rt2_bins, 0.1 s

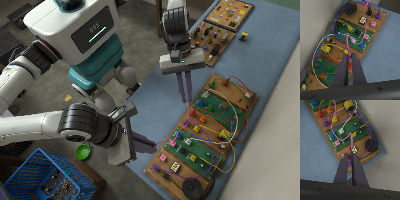R 588 -238 232, 41 25 -88, 76 -63 17, 10. L 593 -25 231, 39 -27 -88, -78 -60 -17, 10. Base. Camera 681 -287 745, -34 32 -89, 81 58 -10

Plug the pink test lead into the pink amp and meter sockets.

0 134 129 128 140 121 121 254 133 111 128 116 123 135 254 128 128 128
